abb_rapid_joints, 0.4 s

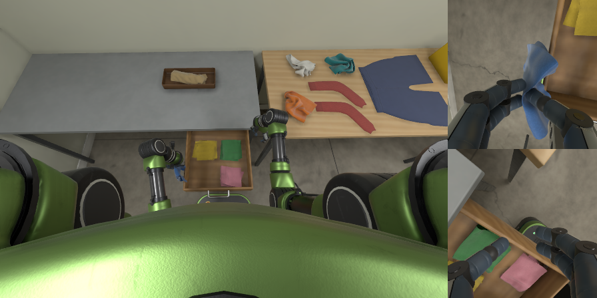R joints 0 0 98 22 -77 133, 487 -202 874, -12 -13 -98, -69 -71 17, 34, tips 0 -26 146, 12 25 147, -12 25 147. L joints 12 -22 122 26 -103 85, 313 257 898, -1 25 -97, 2 -97 -25, 0, tips 0 13 145, 12 -4 146, -12 -4 146. Torso joints 731. Base. Head 0 69. Camera 88 0 1711, 36 0 -93, 0 -100 0
T_ROB_R: MoveAbsJ [0.4,0.2,97.5,21.6,-76.7,132.5], vmax, fine, tool0;
T_ROB_R: g_MoveTo 33.6;
T_ROB_R: Set_thumb [0.0,-25.9,145.7];
T_ROB_R: Set_index [11.5,24.8,146.5];
T_ROB_R: Set_middle [-11.5,24.6,147.0];
T_ROB_L: MoveAbsJ [11.9,-22.4,122.1,25.7,-103.1,84.6], vmax, fine, tool0;
T_ROB_L: g_MoveTo 0.0;
T_ROB_L: Set_thumb [0.0,12.5,144.7];
T_ROB_L: Set_index [11.5,-4.0,146.1];
T_ROB_L: Set_middle [-11.5,-3.7,146.1];
Set_torso [731.4];
Set_base [0.0,0.0,0.0];
Set_head [0.0,68.8];

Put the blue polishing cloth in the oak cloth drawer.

T_ROB_R: g_MoveTo 33.7;
T_ROB_R: Set_thumb [0.0,-26.0,145.9];
T_ROB_R: Set_index [11.5,24.8,146.4];
T_ROB_R: Set_middle [-11.5,24.8,147.0];
T_ROB_L: MoveAbsJ [9.2,-22.7,116.4,25.8,-96.6,84.5], vmax, fine, tool0;
T_ROB_L: Set_thumb [0.0,5.7,142.4];
T_ROB_L: Set_index [11.5,1.2,144.2];
T_ROB_L: Set_middle [-11.5,0.6,144.2];
Set_base [0.1,0.2,0.0];
Set_head [0.1,68.7];
